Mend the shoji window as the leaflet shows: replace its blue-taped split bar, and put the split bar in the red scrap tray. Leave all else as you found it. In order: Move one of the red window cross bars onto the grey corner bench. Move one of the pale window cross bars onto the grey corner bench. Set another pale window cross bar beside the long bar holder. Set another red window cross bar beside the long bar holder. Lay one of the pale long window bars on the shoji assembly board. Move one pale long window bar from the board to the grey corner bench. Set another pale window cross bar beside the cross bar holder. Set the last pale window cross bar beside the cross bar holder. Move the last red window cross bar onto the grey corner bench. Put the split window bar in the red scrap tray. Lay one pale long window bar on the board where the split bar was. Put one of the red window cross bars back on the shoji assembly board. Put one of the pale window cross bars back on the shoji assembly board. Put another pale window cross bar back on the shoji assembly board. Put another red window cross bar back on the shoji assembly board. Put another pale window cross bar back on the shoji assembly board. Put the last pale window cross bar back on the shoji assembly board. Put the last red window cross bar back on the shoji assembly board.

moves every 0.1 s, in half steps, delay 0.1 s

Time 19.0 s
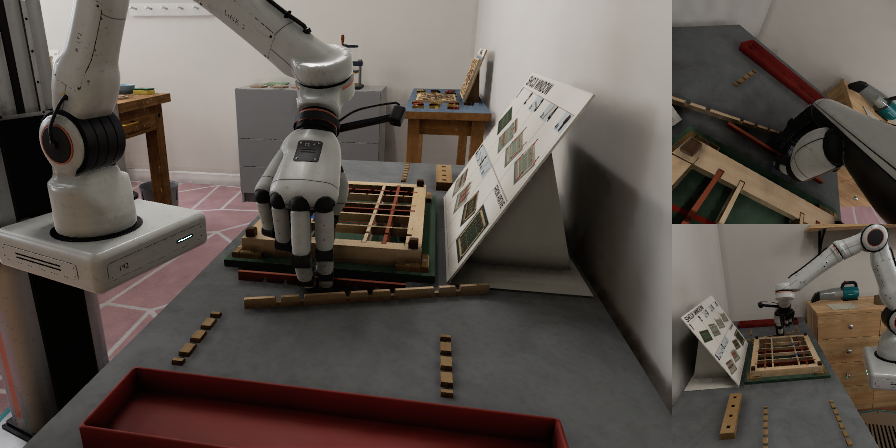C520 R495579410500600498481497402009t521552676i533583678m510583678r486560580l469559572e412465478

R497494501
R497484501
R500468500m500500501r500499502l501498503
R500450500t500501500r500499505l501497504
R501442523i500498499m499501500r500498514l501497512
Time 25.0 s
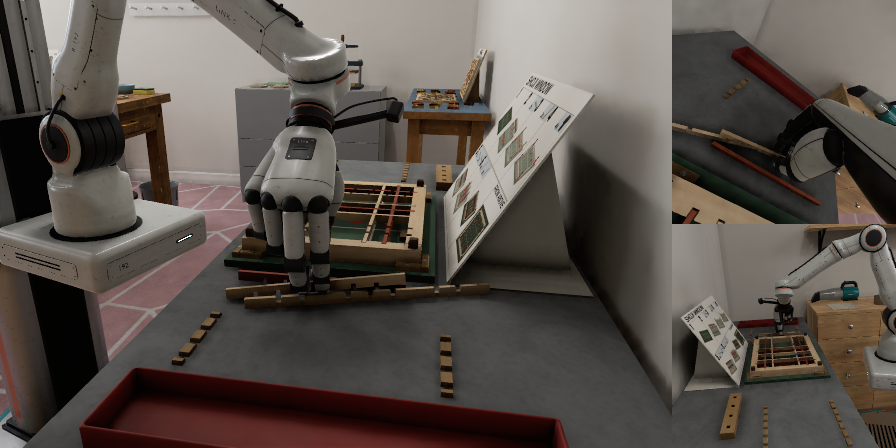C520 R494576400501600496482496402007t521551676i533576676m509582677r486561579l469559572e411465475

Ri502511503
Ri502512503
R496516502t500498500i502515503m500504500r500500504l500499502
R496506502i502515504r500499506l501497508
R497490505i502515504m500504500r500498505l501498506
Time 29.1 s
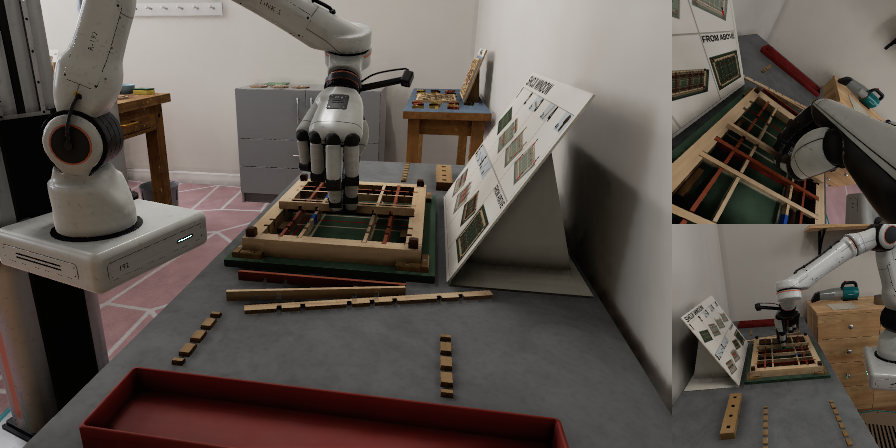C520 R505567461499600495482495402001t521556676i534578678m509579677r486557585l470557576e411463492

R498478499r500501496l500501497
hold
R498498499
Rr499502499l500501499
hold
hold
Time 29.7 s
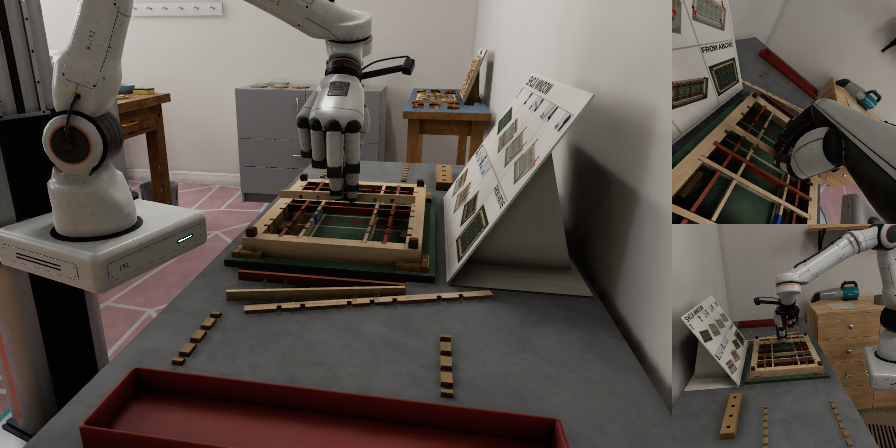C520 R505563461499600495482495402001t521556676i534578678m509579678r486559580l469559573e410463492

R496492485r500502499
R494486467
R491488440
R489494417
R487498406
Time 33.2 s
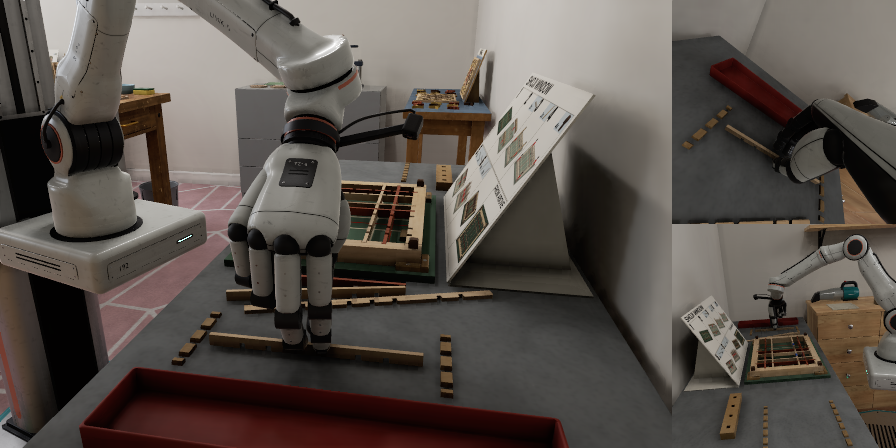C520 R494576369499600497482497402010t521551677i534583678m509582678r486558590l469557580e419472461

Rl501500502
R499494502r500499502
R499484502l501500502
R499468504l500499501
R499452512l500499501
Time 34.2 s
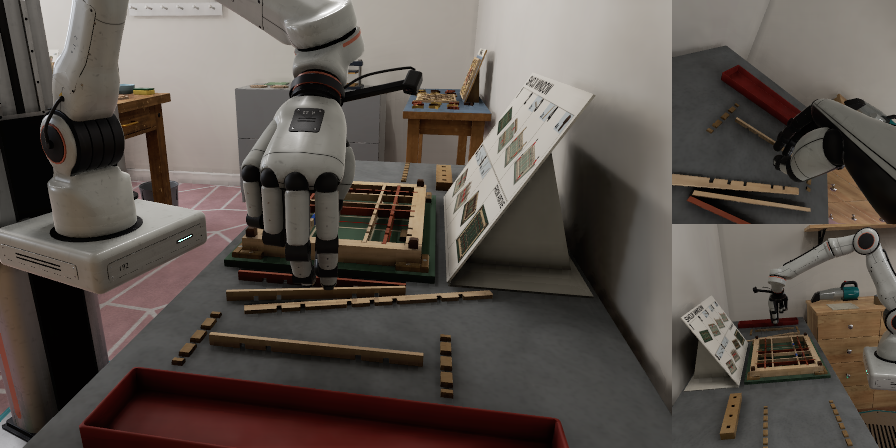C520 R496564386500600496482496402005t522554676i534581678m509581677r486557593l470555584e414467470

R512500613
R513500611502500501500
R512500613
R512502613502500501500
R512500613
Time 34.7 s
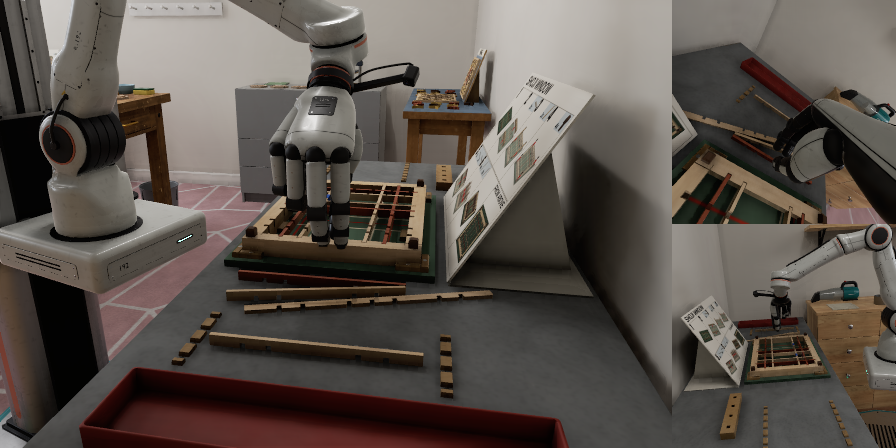C520 R500564416499600495482495402008t521552676i534582678m509581678r486557594l470555585e410463480

R512500613
R510500612502500501500
R510500609
R512500613
R513502611
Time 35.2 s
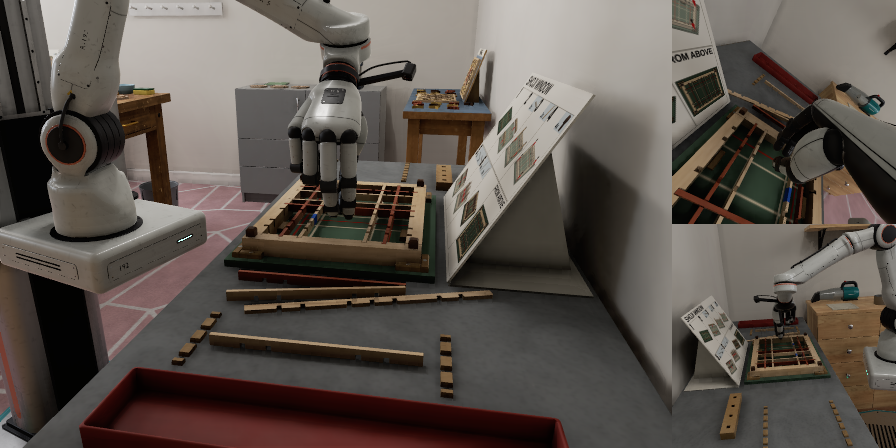C520 R504564449499600493482493402008t521552676i534582678m509581678r486557594l470555585e409463489

R510506604
R508510583
R506516558
R503516531
hold
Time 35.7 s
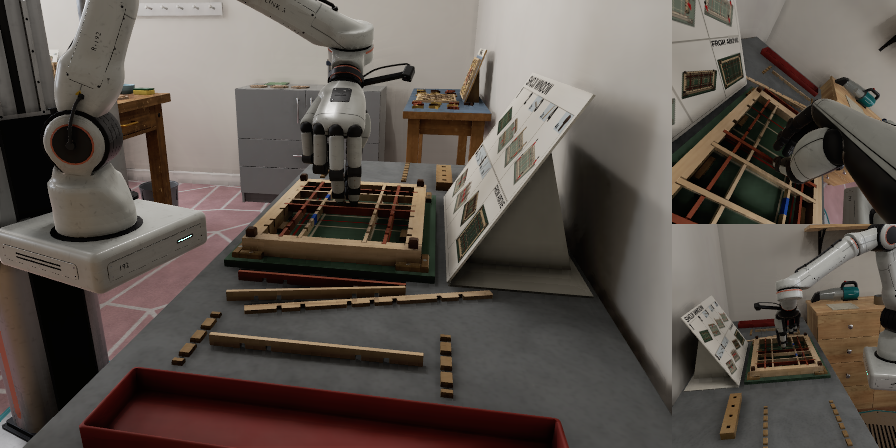C520 R506567468499600494482494402008t521552676i534582678m509581678r486557594l470555585e413464494

hold
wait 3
R498500499
hold
hold
R497498498
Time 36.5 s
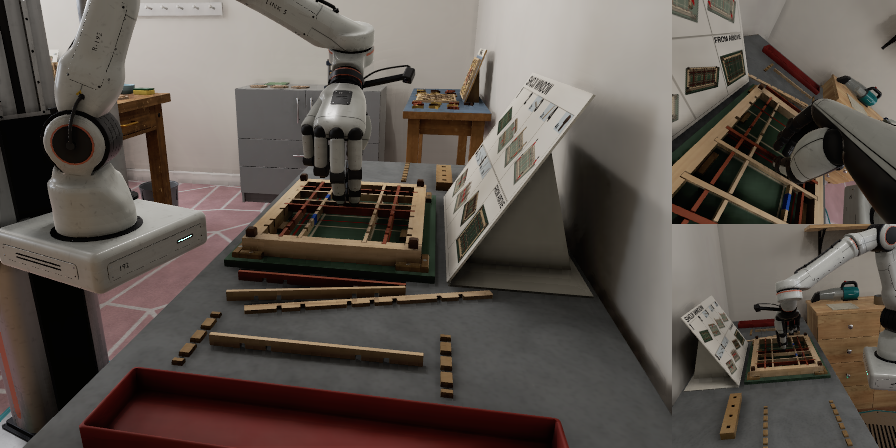C520 R506568469499600495482495402008t521552676i534582678m509581678r486557594l470555585e413464494

hold
R498500499
R498510499
R498518499
R497520498
R498514499t500502500i500497500m500497500
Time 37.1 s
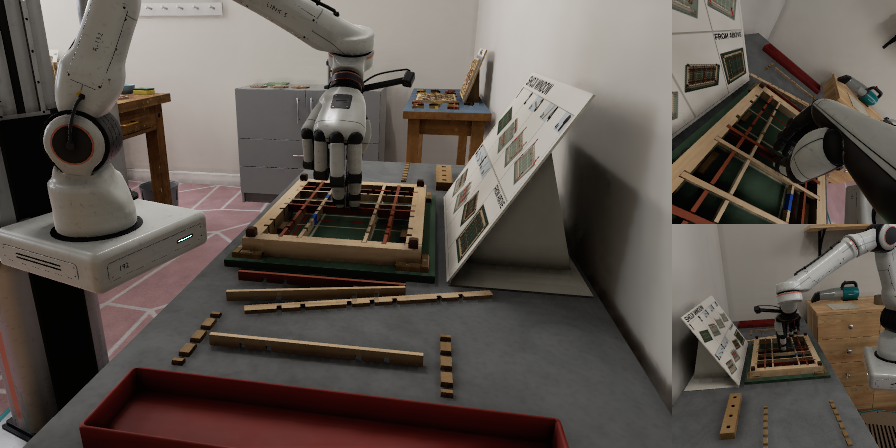C520 R506570469499600495482495402008t521552676i534582678m509581678r486557594l470555585e414465494

R498506499t500505500i500495500m500495500
R498502499i500495500m500495500
Rt500499500i500499500m500499500
Rt501506498i499497499m499497498r500500498l500501499
R498492499t501513495i498494497m499494496r500500496l501500496
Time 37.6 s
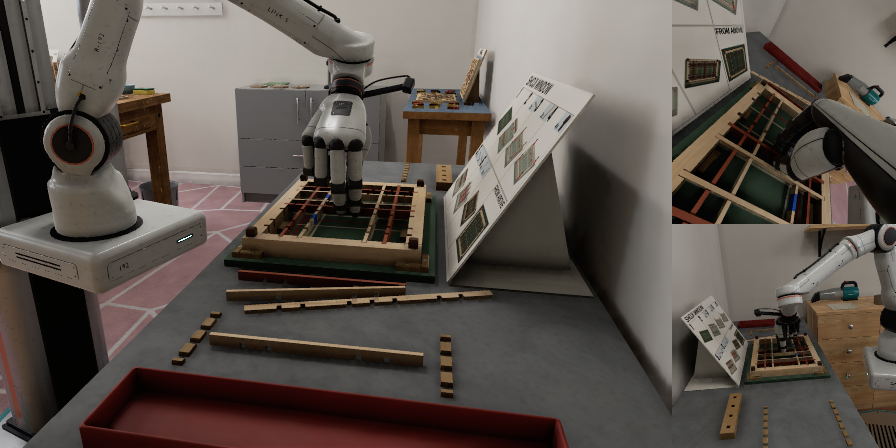C520 R506572468499600495482495402003t521554677i534578678m509578678r486557594l470555584e415465494

R500486500t502517494i498492497m499492496r500500496l501501496
R498486499r500500496l501501496
R496490499r500500496l501501496
R496484499i498492497r500500496
R498476499r500501496l500501497
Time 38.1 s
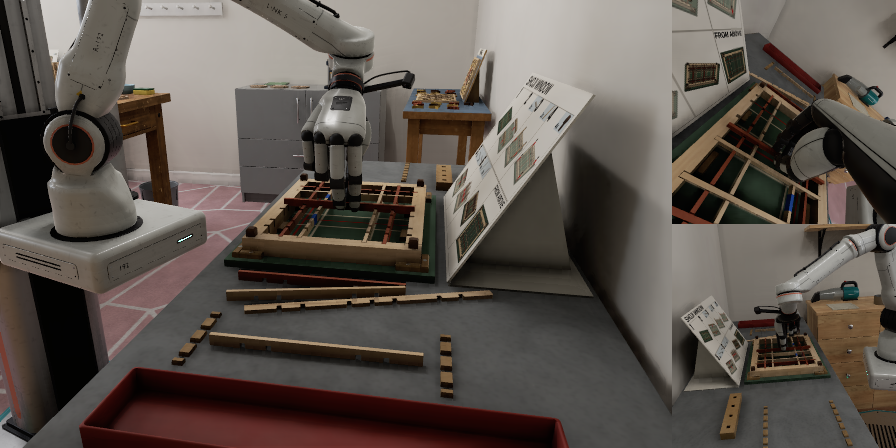C520 R506570468499600495482495402001t521556676i534578678m509578678r486557587l470557578e414465494

R498470499r500501496l500501497
R498468499
R498478499r500501496l500501497
hold
R498498499
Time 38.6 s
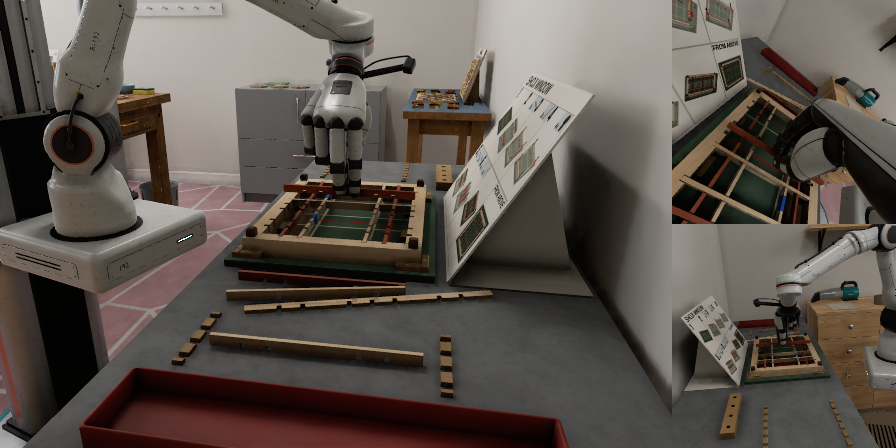C520 R506563468499600495482495402001t521556676i533578678m509578678r486558581l469558573e412464494

Rt501515495r499502498l500501499
R498496496
R497492483
R495486465
R488488436
R485494412
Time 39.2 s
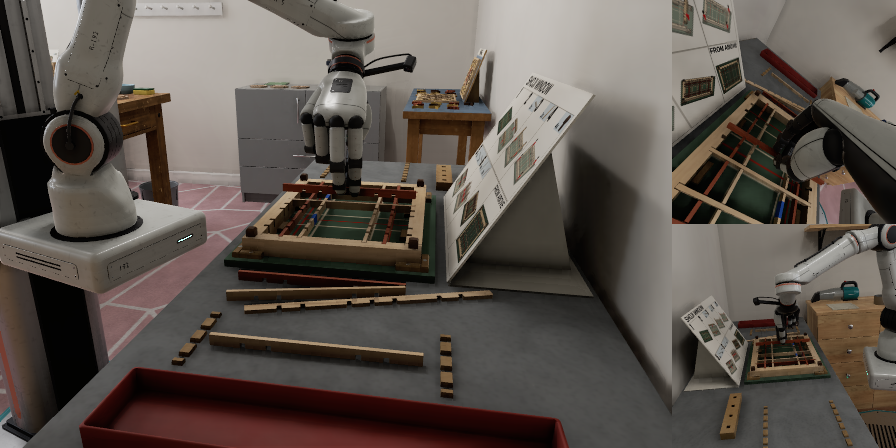C520 R506561463499600495482495402001t521555676i533578678m509578678r486560580l469560572e410463492

R486498398
R485498392
R483500391
R483500391498500499500
R485498392
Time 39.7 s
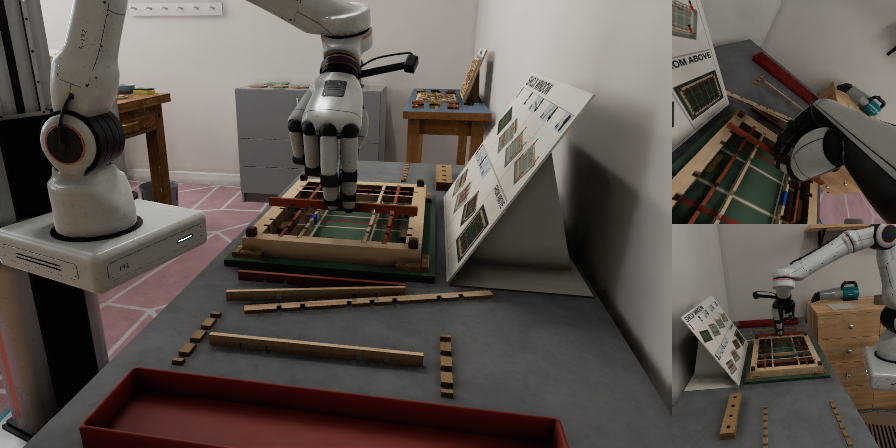C520 R503561438499600496482496402001t521555676i533578678m509578678r486560580l469560572e408462487

R485498392498500499500
R485500392
R485500392498500499500
R485498392
R485498392
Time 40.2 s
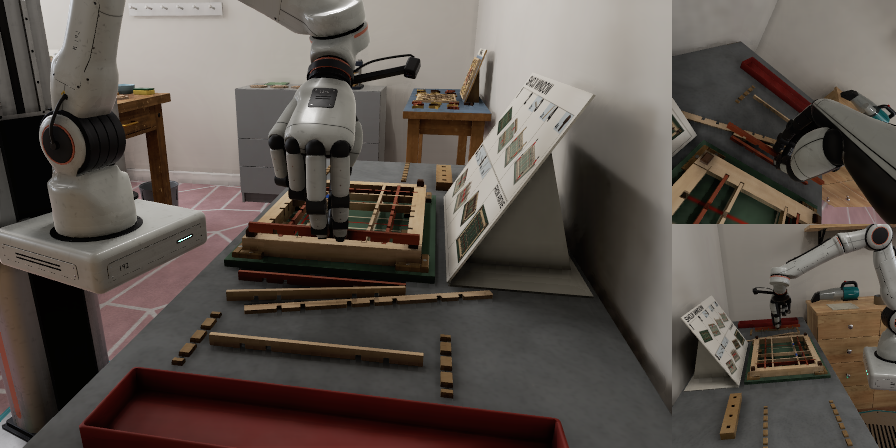C520 R499562410499600497482497402001t521555676i533578678m509578678r486560580l469560572e409463479

R485498395
R483500391498502499500
R485500392
R486502393
R486514398
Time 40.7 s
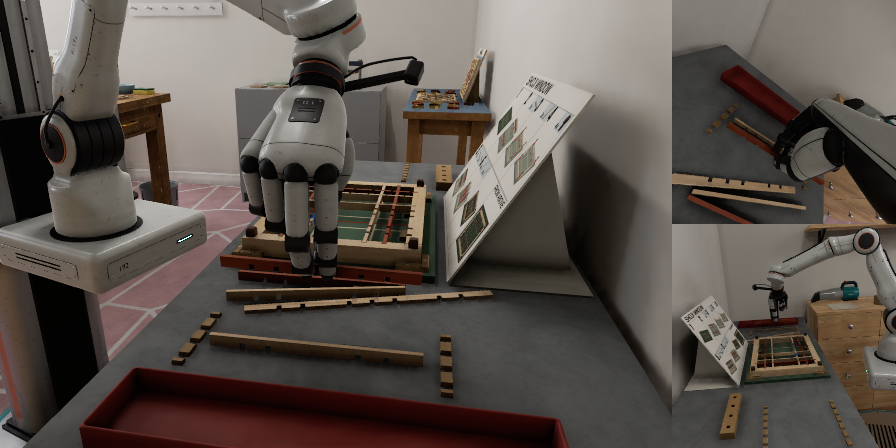C520 R495562380499600498482498402001t521555676i533578678m509578678r486560580l469560572e414467469

R488532409
R491550435
R494556469
R497544491497500498500
R500528500t501511496i499494498m500494497r500501500
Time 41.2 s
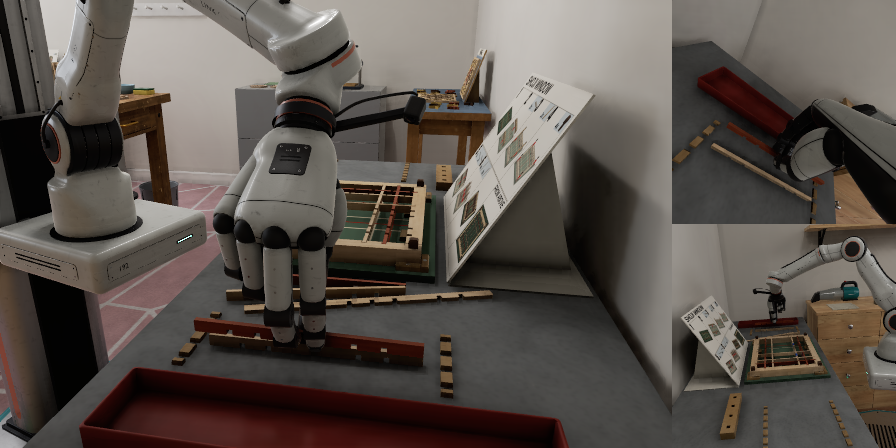C520 R493572360499600498482498402001t521555676i533578678m509578678r486560580l469560572e419474457

R499512502t500504499i500498499m500498499
R499506502t500499500i500501500m500501500r500499500
Rt500499500i500502500r500499500
Rt500498500i500502500m500502500
Rt500498500i500502500m500502500
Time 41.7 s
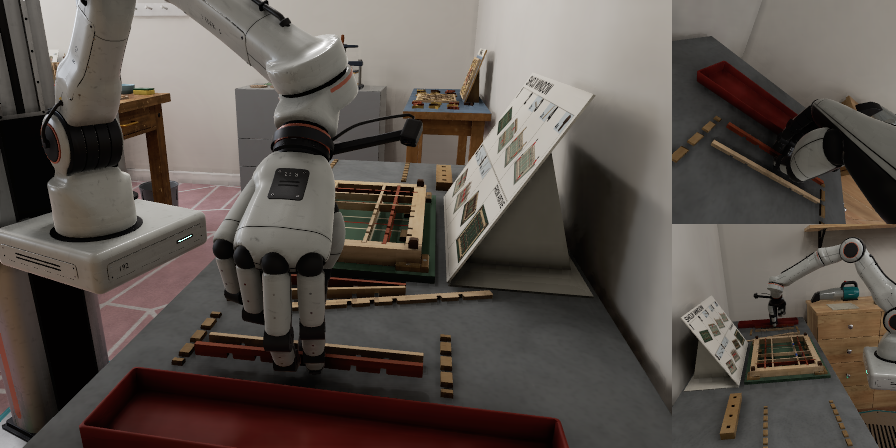C520 R493576360500600497482497402005t521553676i533579678m509579678r486559580l469560572e420474457

Rm500502500
Ri500502500m500502500r500499503l501498503
Rr500499505l501497504
R499498502t501499500l501497508
Ri500501500m500501500r500499508l500499505
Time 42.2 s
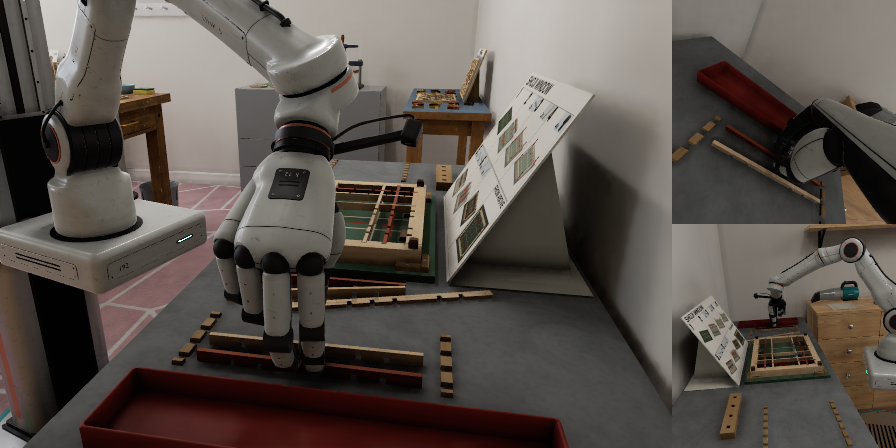C520 R493576360500600497482497402009t521552676i534582678m509582678r486558584l469557576e420474457

Rl500499503
R499498502r500499506l500500502
Rl501500502
Rr500500503l501500502
R499492502l501500503
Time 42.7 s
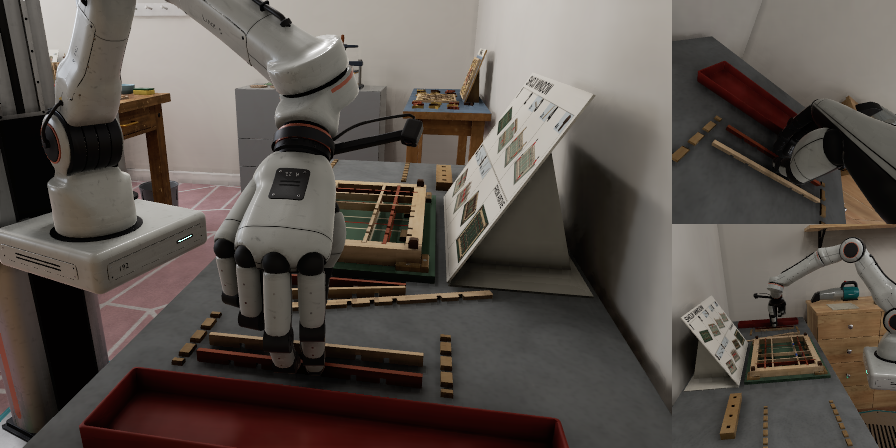C520 R493576360500600497482497402010t522551676i534583678m509583678r486557592l469556582e420474457

R499484502
R498474503
R497464508
R492460526500496500500
R486464556502494501500
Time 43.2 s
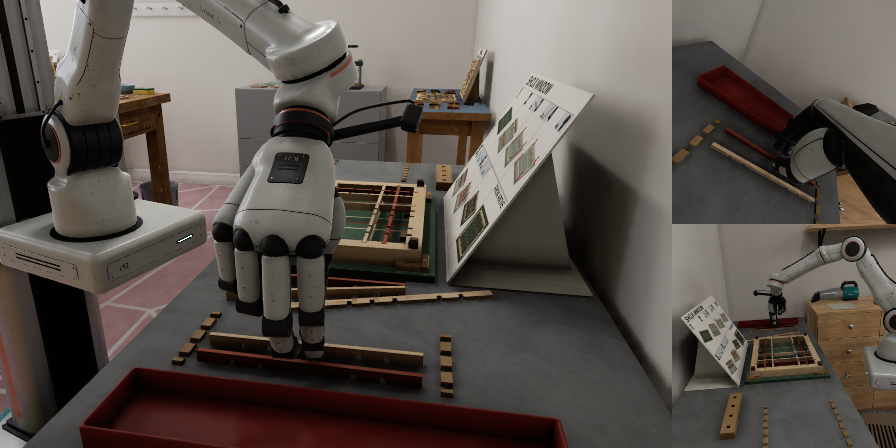C520 R493570361500600497482497402010t522551676i534583678m509583678r486557594l470556584e417472460

R479474580502492501500
R476488591503488499500
R474498594503488499500
R473500595503488499500
R474504594504490501500
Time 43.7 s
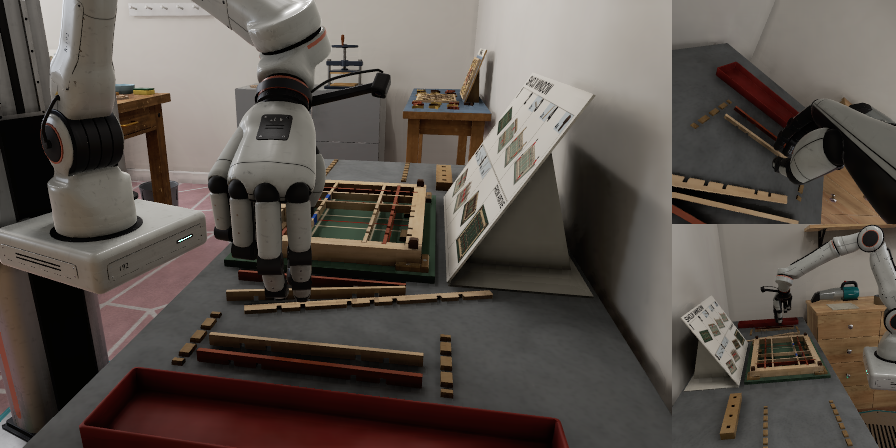C520 R488566381500600498491498400011t522551676i534583678m509583678r486557594l470556584e407464472

R477510586503492502500
R482518568
R489522541
R494520520504500501500
R497510505
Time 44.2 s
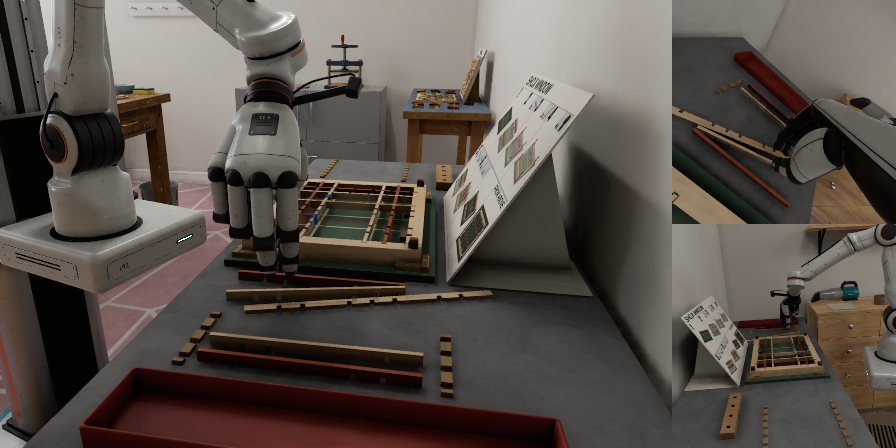C520 R483569401500600498496498400011t522551676i534583678m509583678r486557594l470556584e397460481

hold
hold
hold
R499484502500498500500
R504470505500496500500
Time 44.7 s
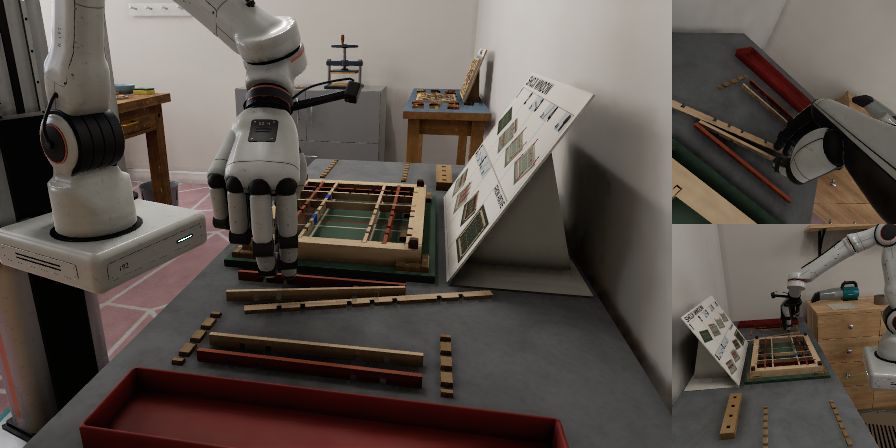C520 R483570401500600499496499400011t522551676i534583678m509583678r486557594l470556584e398460481

R524462519500494500500
R547466535500490500500
R565480547500486500500
R573494553503484499500
R570500551503486499500
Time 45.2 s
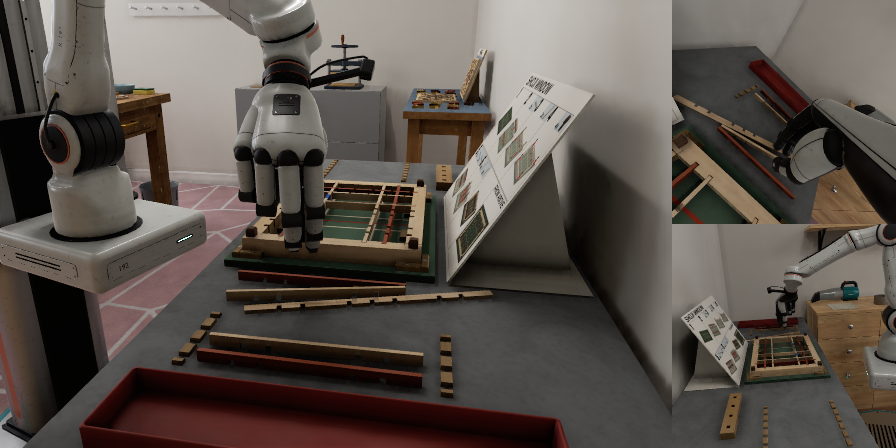C520 R494563410500600499506499400011t522551676i534583678m509583678r486557594l470556584e400460482

R563498546501490498500
R547498535501492498500
R530500520
R513500509
hold
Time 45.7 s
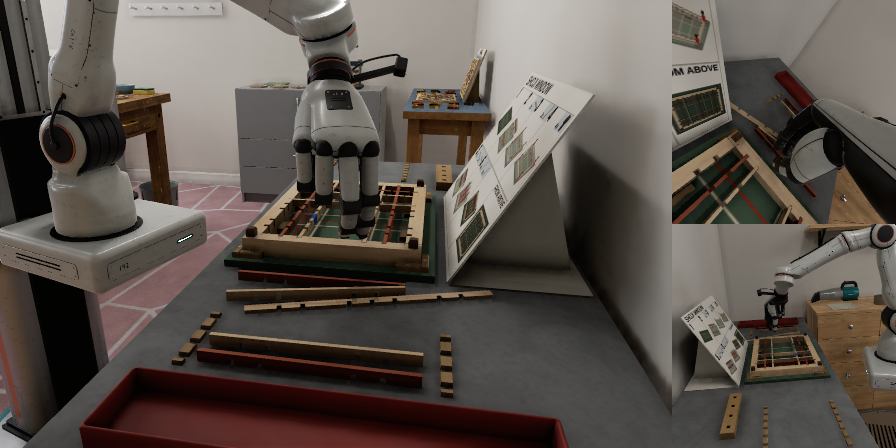C520 R507563419499600500513500401011t522551676i534583678m509583678r486557594l470556584e406462482

hold
R497498501
Ri500501500
Rt520507500i503520503m500508503r500500502
Rt553529488i505560499m501531508r499500524l500499509
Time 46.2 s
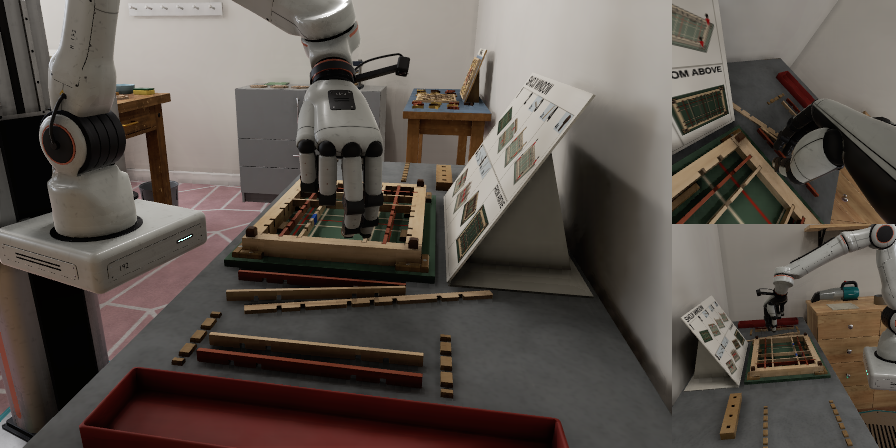C520 R507563419500600500513500401011t522551676i534584678m509583678r486557594l470556584e406462482

Rt566553467i505594479m500588499r494538568l495510541
Rt547569446i502591461m497616470r490612564l482558562
Rt504570440i499553468m496590462r491638519l470607532
Rt488544462i498520483m497542470r495604475l479603492
Rt489517485i499507493m499506494r500530484l492549481
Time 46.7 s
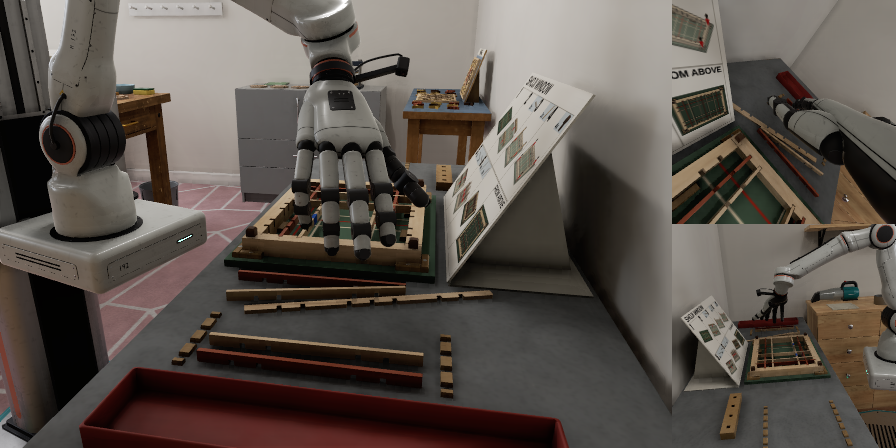C520 R507563419500600500513500401045t591637613i538697645m507710654r476681659l444639646e406462482

Rt496500502i501499501m500486512r500502498l498515487
Rt495489514i502483515m500424532r502459523l500492506
Rt485479522i503472522m501363497r507390510l510446521
Rt472473522i503469521m501370436r510365452l524393494
Rt470479512i502480512m501428417r507408416l524401444
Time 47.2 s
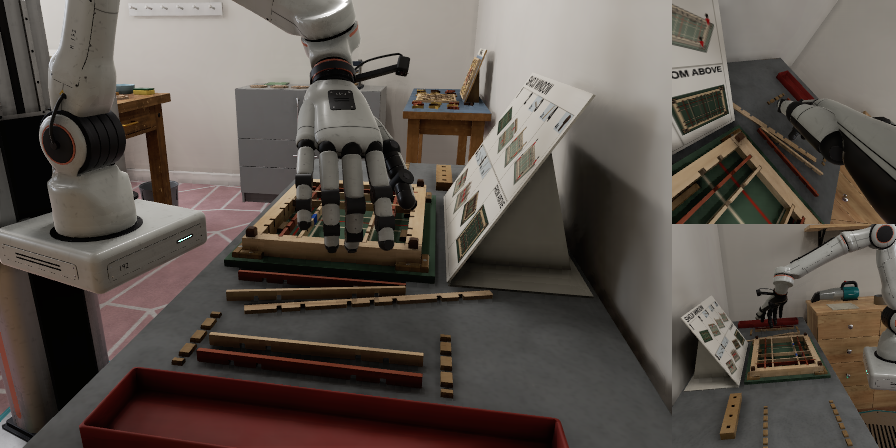C520 R507563419500600501513501401000t572629626i540677661m507594669r481611669l445629647e406462482

Rt480488505i500487506r503473430l528453435
Rt493496500i499491504l506494460
Rt499497501m500501492l499501487
R498502499m500502493r500501497l499501496
R498510499t500498500l501501498
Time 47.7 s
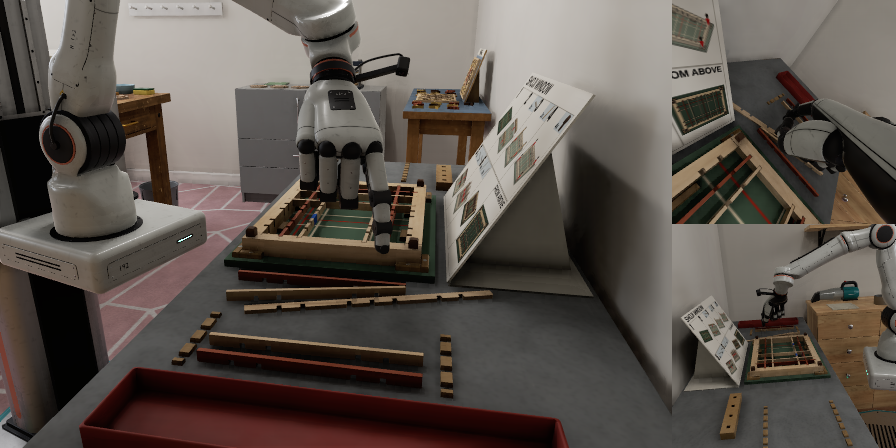C520 R507563419500600500513500401000t547612634i541657672m508556594r486553585l469553579e406462482

R497524501t499499500l501500498
R497538501
R498546499
R498540499
R497528501498498499500
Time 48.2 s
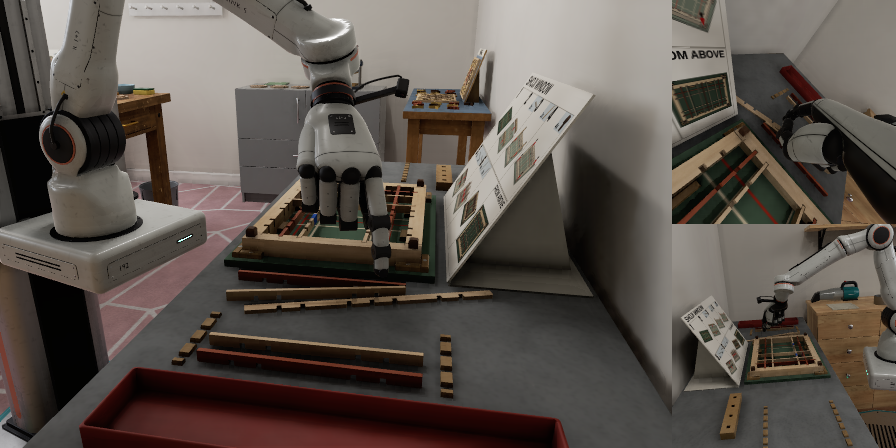C520 R507573419500600500513500401000t546611634i541656672m508557591r486554583l469553577e409463480

R497512501
hold
hold
R497500501
R498504499500502500500
R499508497
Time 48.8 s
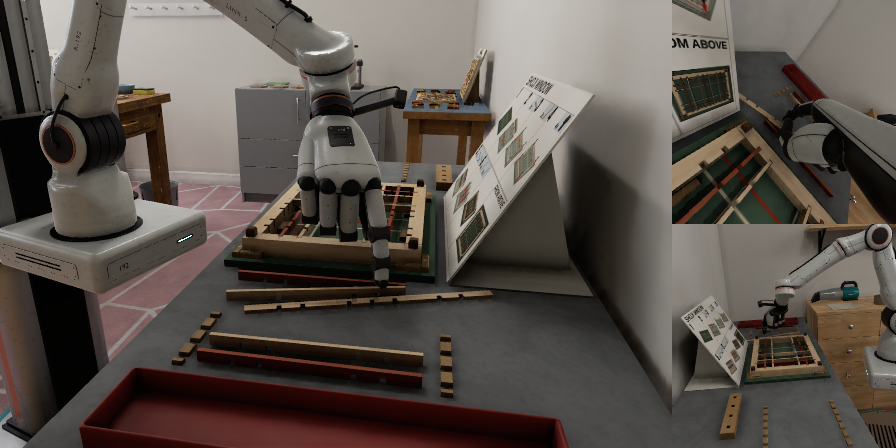C520 R507575419500600500514500401000t546611634i541656672m508557591r486554583l469553577e410463480

R501508498
R500508500
R497510501
R497510501
R497510501
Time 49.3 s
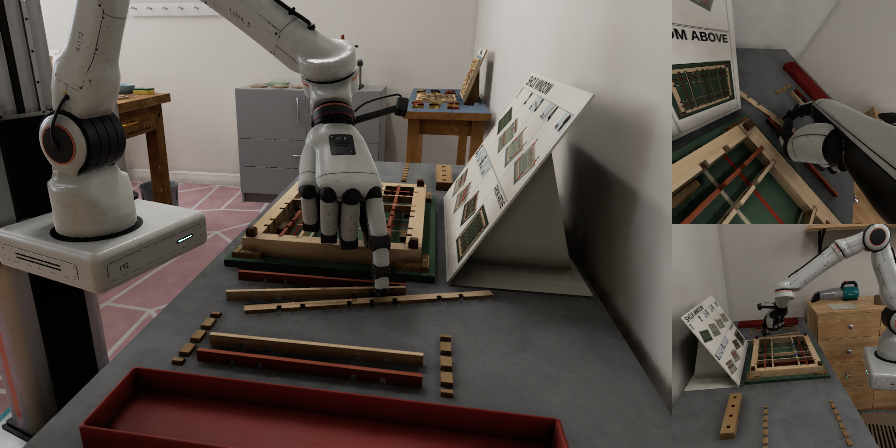C520 R507578419500600500513500401000t546611634i541656672m508557591r486554583l469553577e411464480

R498508499
R498506499
hold
hold
Ri500499501
hold
